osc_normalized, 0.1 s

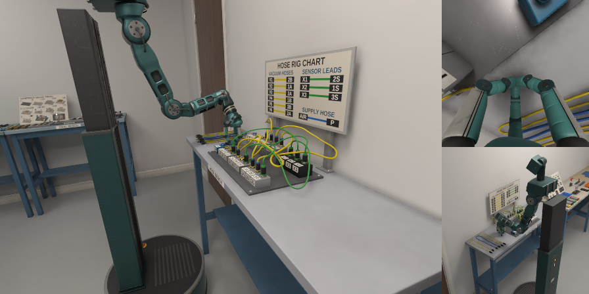R 478 -14 897, 0 0 -100, -43 90 0, 0, tips 0 -7 150, 6 4 150, -9 5 151. Base. Camera 108 -1075 1230, 26 92 -30, 96 -29 -6

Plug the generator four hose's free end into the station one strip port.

[-0.002, 0.002, 0.012, 0.000, 0.000, 0.000, 1.00, 0.000, 0.000, 0.000, 0.000, 0.000, 0.000, 0.000, 0.000, 0.000, 0.000, 0.000, 0.000]
